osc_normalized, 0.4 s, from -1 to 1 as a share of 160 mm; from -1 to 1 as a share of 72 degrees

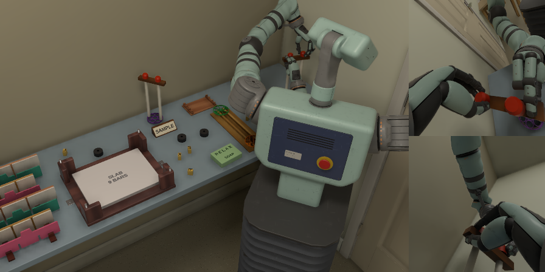R 563 212 198, 82 57 0, 0 0 100, 1, tips 13 29 104, 13 48 106, 6 38 52. L 603 153 222, -1 -1 -100, 20 98 -1, 15, tips 13 -24 104, 20 -52 105, 5 -53 105. Base. Camera -1104 -79 1221, 70 28 -66, 37 -93 0

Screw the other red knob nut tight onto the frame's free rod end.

[-0.002, 0.000, 0.001, 0.000, 0.000, 0.000, 1.00, 0.000, 0.000, 0.000, 0.000, 0.000, 0.000, 0.000, 0.000, 0.000, -0.003, 0.000, -0.001, -0.003, -0.001, -0.055, 0.98, 0.000, 0.000, 0.000, 0.000, 0.000, 0.000, 0.000, 0.000, 0.000, 0.000, 0.000, 0.000]
